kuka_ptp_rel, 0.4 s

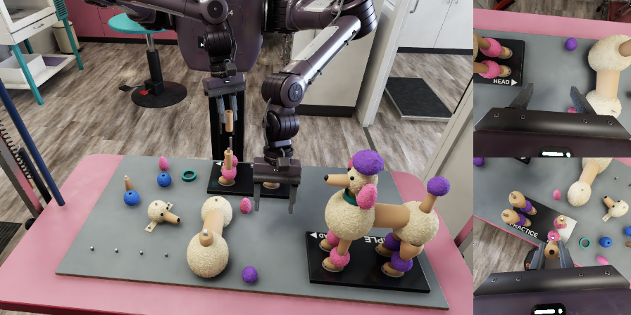R joints 117 10 -99 116 -70 4 -12, 390 63 222, 26 15 -95, 50 -87 0, 23. L joints 107 32 -124 83 -54 1 -38, 636 200 125, 34 0 -94, -1 -100 0, 72. Torso joints 762. Base. Camera 1154 152 703, -77 -7 -63, -9 100 0

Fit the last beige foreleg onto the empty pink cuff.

R: PTP_REL {A1 -1.02, A2 -0.73, A3 -1.36, A4 -2.91, A5 0.88, A6 -0.63, A7 -2.39}
R: GRIP(9.3)
L: PTP_REL {A1 0.02, A2 0.02, A3 0.01, A4 0.06, A5 -0.02, A6 -0.03, A7 0.03}
